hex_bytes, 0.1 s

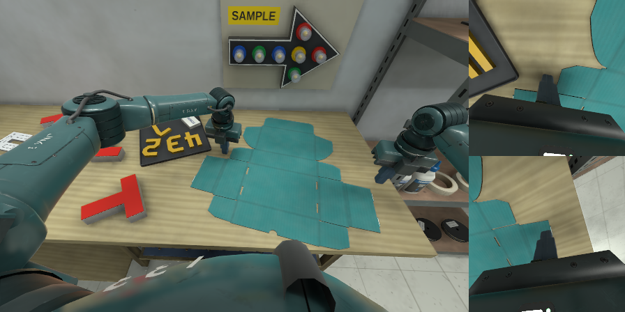R 409 437 334, 2 100 5, 97 0 -26, 0. L -33 495 508, 2 100 8, 96 0 -27, 0. Base. Head 15 46. Camera 508, 0 72 69, 100 0 0

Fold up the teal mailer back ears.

8BB74D86781080F801FFF7F9801810800800800FFF800800800800800
